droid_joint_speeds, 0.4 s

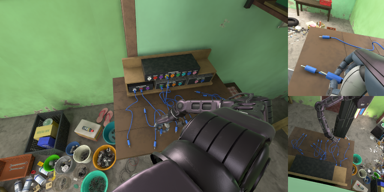R joints -22 63 -22 92 110 -36 -53, 244 -294 47, -30 29 -91, 82 57 -9, 3, tips 15 27 90, 15 48 92, 6 38 53, -9 35 47, -18 35 43. Torso joints 894. Base. Head -41 54. Camera 105 -52 745, 45 -38 -81, -65 -76 0

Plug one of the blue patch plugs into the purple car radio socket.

[0.11, 0.29, -0.37, 0.21, -0.63, 0.81, 1.75, 1.00, 0.000, 0.003, -0.002, -0.001, -0.001, -0.003, 0.000, 0.000, 0.000, 0.000, 0.000, 0.000, 0.000, 0.000, 0.000, 0.000, 0.000, 0.000, 0.000, 0.00, 0.00]
